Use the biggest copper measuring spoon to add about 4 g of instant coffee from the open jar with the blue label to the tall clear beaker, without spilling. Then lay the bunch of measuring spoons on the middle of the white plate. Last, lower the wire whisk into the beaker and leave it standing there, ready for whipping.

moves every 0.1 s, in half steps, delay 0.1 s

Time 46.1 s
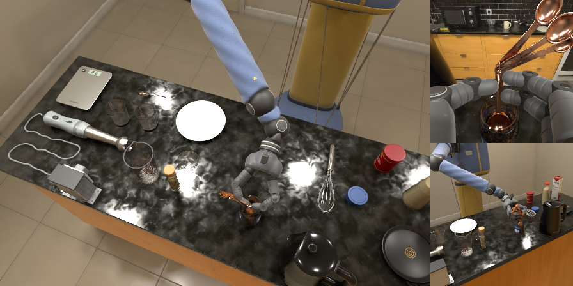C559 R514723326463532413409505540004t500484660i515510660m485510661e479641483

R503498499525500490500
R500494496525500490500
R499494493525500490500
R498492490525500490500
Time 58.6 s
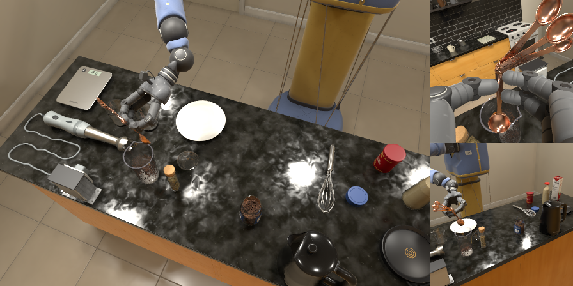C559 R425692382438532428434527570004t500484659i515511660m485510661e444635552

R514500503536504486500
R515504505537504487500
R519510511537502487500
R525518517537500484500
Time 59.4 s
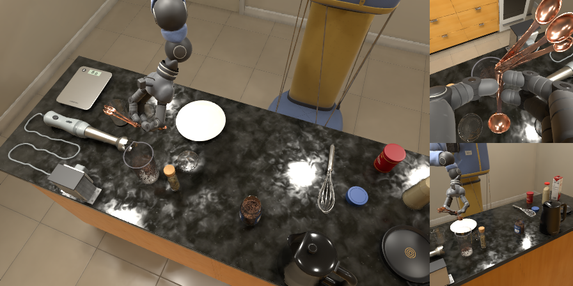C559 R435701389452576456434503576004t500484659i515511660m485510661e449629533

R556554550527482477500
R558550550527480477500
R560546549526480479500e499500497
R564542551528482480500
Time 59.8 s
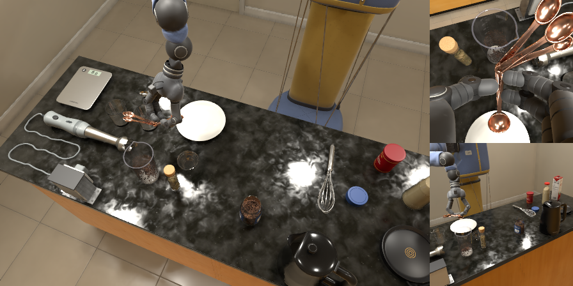C559 R447713400471589466425501566004t500484659i515511660m485510661e448629535

R566536552528482480500
R566540552528480480500
R563550553529480481500
R561562552528482485500
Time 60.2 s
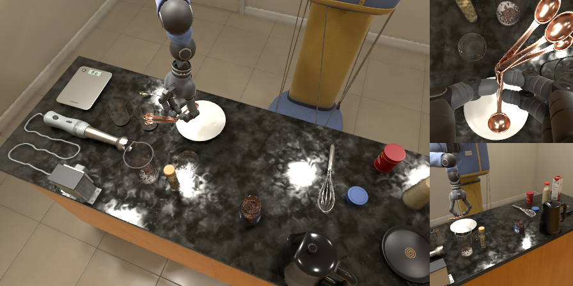C559 R461722412487597481417500555004t500484659i515511660m485510661e449631532

R556574545524486487500
R550580540521488488500
R543574534519488489500e515432460
R533568527515490492500e522382446
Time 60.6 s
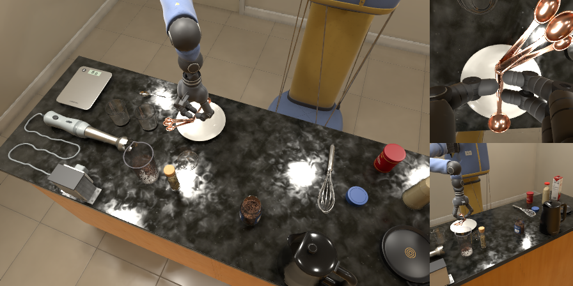C559 R472739422498600498411499546004t500484659i515511660m485510661e451632527

R523560522515494492500e526408442
R512556517514496494500e525466448
R503538508e514504471
R499518502503500499500
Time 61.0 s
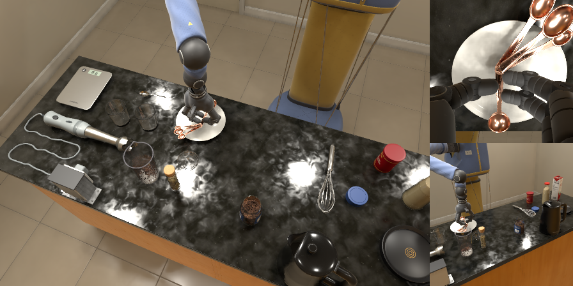C559 R476750425502600507410499543004t500484659i515511660m485510661e455620518

R501514503
R504508502
R504500500
hold
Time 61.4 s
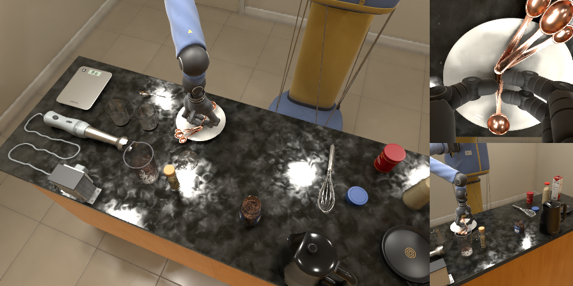C559 R475754426502600508410499543004t500484660i515510660m485510660e456621516

hold
R504498502
Ri500498499
Rt500502499i500499500m500498499
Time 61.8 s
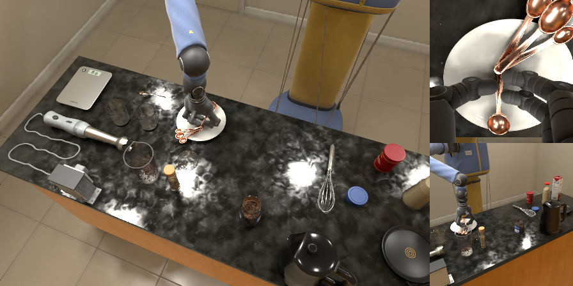C559 R476754426502600508409499542004t500484660i515510660m485510660e456622516

Rt500499500i500501500m500501500
Rt500498500i500502500m500502500
Rt500497500i500503500m500503500
Rt500496500i500505500m500504500
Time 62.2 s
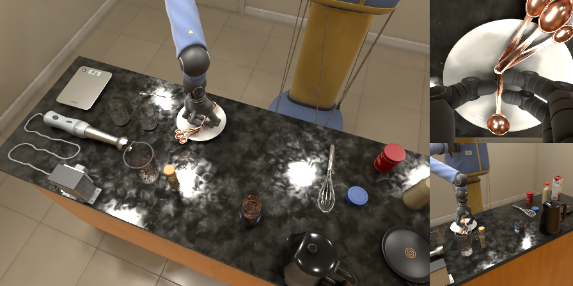C559 R476754426502600508409499543007t500482660i515512660m485511660e456622516

Rt500491500i500511500m500511500
Rt500486501i500517500m500517501
Rt500490500m500514500
Rm500509500
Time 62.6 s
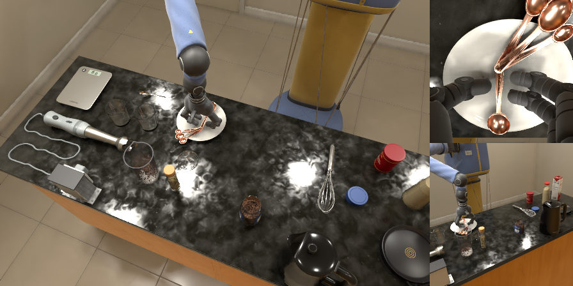C559 R476754426502600508410499543034t500470660i515526661m485526660e456622516

hold
Rt500500499
hold
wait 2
R502488501
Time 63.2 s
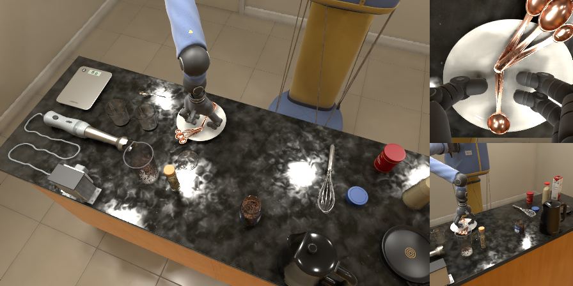C559 R476754426502600508410499543038t500469659i515530661m485529660e456622516

R504478502
R505468503
R505462507
R509454513
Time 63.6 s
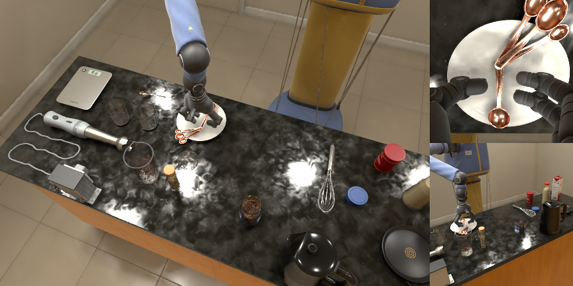C559 R476749426502600508409499542038t500469659i515530661m485529660e455619518

R513450515
R512458512e497478510
R509474509e502478501
R505486503e504484495
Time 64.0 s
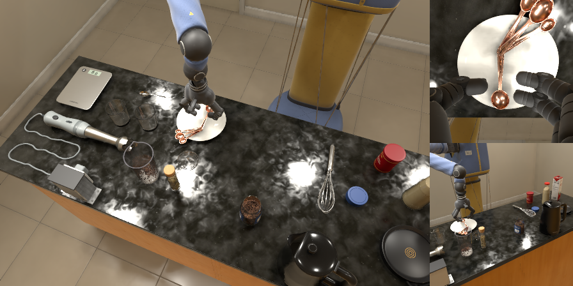C559 R478740428502600507410499543038t500469659i515530661m485529660e455613521

R504494502e503498495
hold
hold
hold
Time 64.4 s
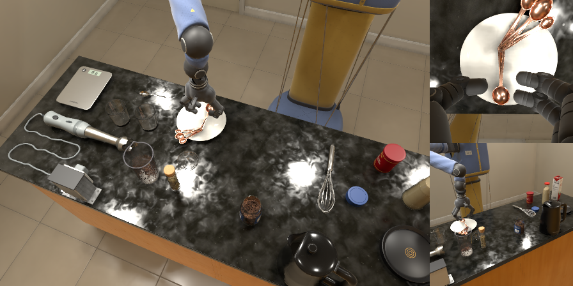C559 R478740429502600508410499543038t500469659i515530661m485529660e455612521

hold
Rt500498502i500502502m500503502
Rt500490510i500515512m500515513
Rt500463520i500537519m500538520
Rt500450517i500547516m500547516
